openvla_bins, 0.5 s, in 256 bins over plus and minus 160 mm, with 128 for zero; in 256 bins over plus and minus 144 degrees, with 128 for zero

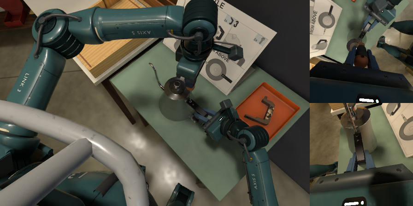R 167 37 687, -47 -27 84, 73 -65 19, 22. L 107 -71 541, 11 39 91, -47 83 -30, 31. Base. Camera 782, -11 -39 -91

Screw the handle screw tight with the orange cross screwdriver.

128 128 128 128 128 128 0 131 126 129 134 150 179 3 128 128 128
